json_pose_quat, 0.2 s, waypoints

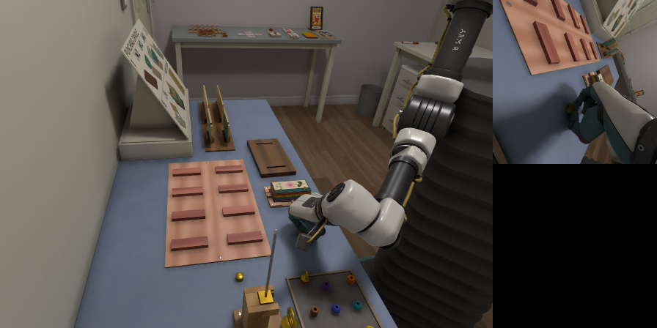R 366 -323 761, -30 10 -95, -30 -95 0, 0, tips 17 39 106, 20 51 108, 6 43 69, -10 42 61, -22 40 55. Base. Camera 892 -176 1310, -70 -44 -57, -56 82 5
{"arm": {"position": [0.366, -0.323, 0.761], "rotation": [0.025, -0.976, 0.148, 0.156], "gripper": 0.000, "thumb": [0.017, 0.039, 0.106], "index": [0.020, 0.051, 0.108], "middle": [0.006, 0.043, 0.069], "ring": [-0.010, 0.042, 0.061], "little": [-0.022, 0.040, 0.055]}, "base": [0.000, 0.000, 0.000]}

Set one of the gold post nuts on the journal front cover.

{"arm": {"position": [0.370, -0.324, 0.764], "thumb": [0.018, 0.041, 0.106], "index": [0.020, 0.050, 0.107], "ring": [-0.010, 0.041, 0.061], "little": [-0.021, 0.040, 0.056]}}
